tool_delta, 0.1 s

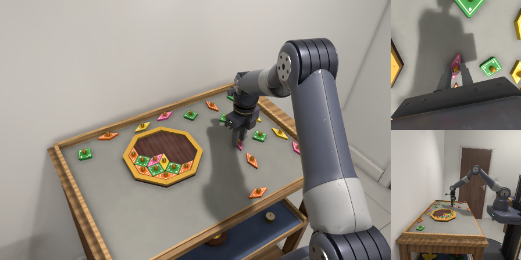R 177 801 843, 0 100 0, 75 0 66, 24. Base. Camera 831, 3 67 74, 100 -4 0

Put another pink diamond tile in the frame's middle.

R500500501500500500484 B500500500
